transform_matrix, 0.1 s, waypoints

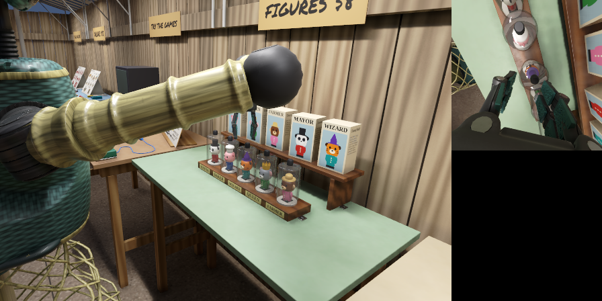R 717 -103 222, 0 0 -100, 86 -51 0, 50. Base. Camera 94 -955 505, 51 80 -32, 85 -53 2
matrix: 0.512 0.859 0.003 0.717 0.859 -0.512 -0.003 -0.103 -0.001 0.004 -1.000 0.222; gripper: 0.050
base: 0.000 0.000 0.000

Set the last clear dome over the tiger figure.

matrix: 0.511 0.859 0.004 0.705 0.859 -0.511 -0.004 -0.100 -0.001 0.005 -1.000 0.237
base: 0.000 0.000 0.001
